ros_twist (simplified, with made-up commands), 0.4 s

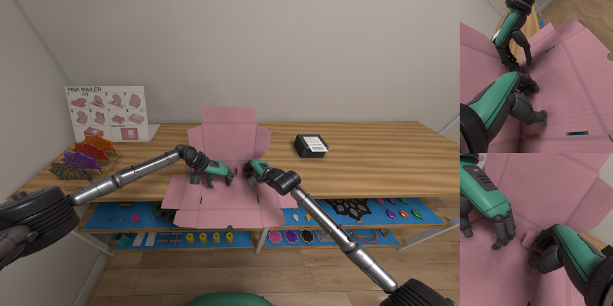R 545 -76 35, 26 32 -91, 93 17 32, 25, tips 15 27 124, 21 67 125, 4 67 125, -12 68 122, -27 70 109. L 512 42 17, 1 0 -100, -25 97 0, 51, tips 14 -13 124, 21 -78 125, 4 -81 125, -12 -81 122, -28 -83 109. Base. Head 0 37. Camera 121 0 547, 74 0 -67, 0 -100 0

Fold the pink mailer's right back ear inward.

right_twist: {linear: {x: -0.039, y: -0.035, z: 0.012}, angular: {x: -0.09, y: 0.28, z: 0.06}}
right_gripper: {position: 0.025}
right_thumb: {thumb_x: 0.000, thumb_y: 0.000, thumb_z: 0.000}
right_index: {index_x: 0.000, index_y: 0.000, index_z: 0.000}
right_middle: {middle_x: 0.000, middle_y: 0.000, middle_z: 0.000}
right_ring: {ring_x: 0.000, ring_y: 0.000, ring_z: 0.000}
right_little: {little_x: 0.000, little_y: 0.000, little_z: 0.000}
left_twist: {linear: {x: 0.000, y: 0.000, z: 0.000}, angular: {x: 0.00, y: 0.00, z: 0.00}}
left_gripper: {position: 0.049}
left_thumb: {thumb_x: 0.000, thumb_y: 0.000, thumb_z: 0.000}
left_index: {index_x: 0.000, index_y: -0.001, index_z: 0.003}
left_middle: {middle_x: 0.000, middle_y: 0.000, middle_z: 0.000}
left_ring: {ring_x: 0.000, ring_y: 0.000, ring_z: 0.000}
left_little: {little_x: 0.000, little_y: 0.000, little_z: 0.000}
cmd_vel: {linear: {x: 0.000, y: 0.000}, angular: {z: 0.000}}
head: {pan: 0.00, tilt: 0.00}
